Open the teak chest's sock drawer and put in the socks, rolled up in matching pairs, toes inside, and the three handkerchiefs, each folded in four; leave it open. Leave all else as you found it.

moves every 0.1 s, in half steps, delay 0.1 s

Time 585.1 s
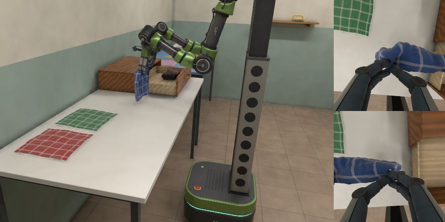C522 R474602697481598505523500597000t500493645i512506646m488504646e569579723 L466603662481598505523500597000t500507645i512495647m488496647e550581625

R463532509498500492500 L464532511498500492500
R463532509498500492500 L464532511498500492500
R463532509498500492500 L464532511498500492500
R464534511498500492500 L461532509498500492500
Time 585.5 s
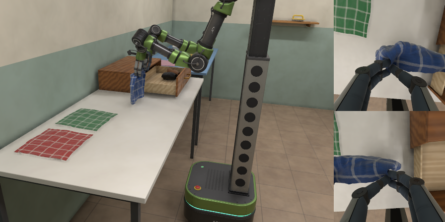C522 R468608699486599503523500597000t500493645i512506646m488504646e562577723 L459609663486599504523500597000t500507645i512495647m488496647e544579626

R464534511498500492500 L463534509496500493500
R464532511498500492500 L463534509496500493500
R464532511498500492500 L463534509498500492500
R465532510498500492500 L465534508498500492500
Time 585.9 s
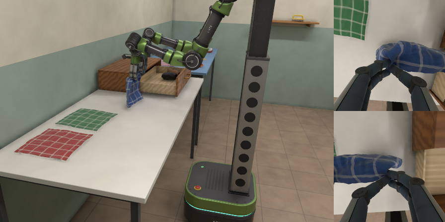C522 R461614700492600502523500597000t500493645i512506646m488504646e555573723 L453614665491600502523500597000t500507645i512495647m488496647e537577628

R465534510499500494500 L465532508498500492500
R465534508499500494500 L465532508498500492500
R467532508499500494500 L467532508498500492500
R469528509497500495500 L469530508499500494500
